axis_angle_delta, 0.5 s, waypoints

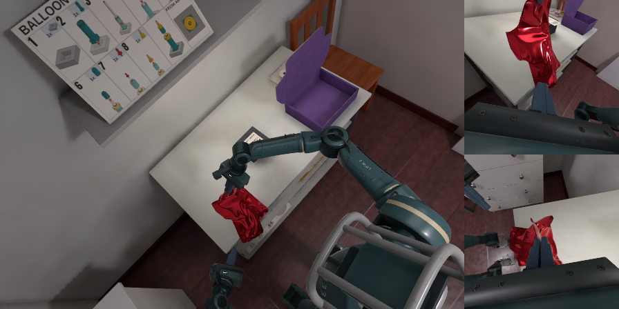R 573 9 200, 8 50 -86, 100 -1 9, 2. L 418 168 113, 44 -72 -53, -85 -52 0, 0. Base. Camera 162 118 1247, 43 -19 -88, -71 -67 -20

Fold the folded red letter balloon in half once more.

right position: 1.7 0.0 -2.0; rotation: 0.05 -0.95 -0.30 0.5; gripper: 0.0
left position: 0.0 0.0 0.1; rotation: 0.07 0.03 -1.00 0.9
base: 0.0 0.0 0.0
